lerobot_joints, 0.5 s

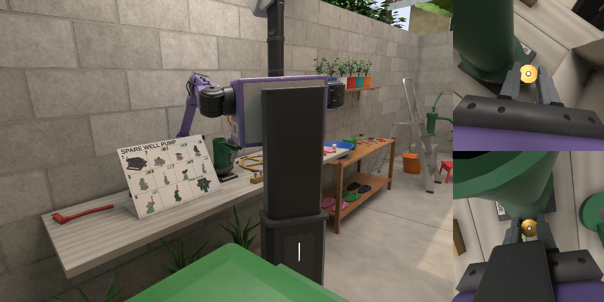R joints 90 -4 57 58 -25 -63 -63, 494 115 884, -23 37 -90, 85 52 0, 27. L joints 110 3 -18 88 74 -87 34, 418 242 884, -37 -63 -69, -86 51 0, 27. Torso joints 822. Base. Camera -929 363 1282, 96 -16 -23, -17 -98 -5
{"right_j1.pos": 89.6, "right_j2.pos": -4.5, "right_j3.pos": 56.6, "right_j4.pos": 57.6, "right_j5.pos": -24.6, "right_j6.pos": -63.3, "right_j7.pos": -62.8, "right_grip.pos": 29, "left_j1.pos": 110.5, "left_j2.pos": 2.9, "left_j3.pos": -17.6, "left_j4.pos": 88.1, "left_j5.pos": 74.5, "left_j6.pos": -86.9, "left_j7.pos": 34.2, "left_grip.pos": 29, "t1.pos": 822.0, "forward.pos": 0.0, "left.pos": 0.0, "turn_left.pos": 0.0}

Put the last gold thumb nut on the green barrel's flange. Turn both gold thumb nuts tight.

{"right_j1.pos": 90.2, "right_j2.pos": -3.2, "right_j3.pos": 56.5, "right_j4.pos": 60.0, "right_j5.pos": -26.1, "right_j6.pos": -60.4, "right_j7.pos": -60.2, "right_grip.pos": 41, "left_j1.pos": 110.3, "left_j2.pos": 2.6, "left_j3.pos": -16.9, "left_j4.pos": 86.9, "left_j5.pos": 72.4, "left_j6.pos": -87.6, "left_j7.pos": 33.8, "left_grip.pos": 41, "t1.pos": 822.1, "forward.pos": 0.0, "left.pos": 0.0, "turn_left.pos": 0.1}
